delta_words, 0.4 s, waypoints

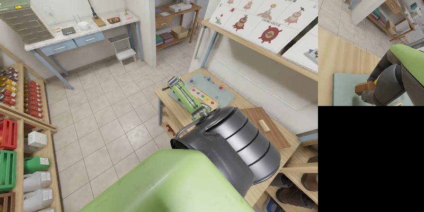R 132 691 595, 30 95 3, -9 0 100, 8, tips 15 29 124, 15 60 126, 7 45 63, -10 43 56. Base. Camera 1617, 0 85 53, 100 0 0

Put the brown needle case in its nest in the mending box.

R up 40 close 8t501511497i502488496m500500500r500500500 B500500500
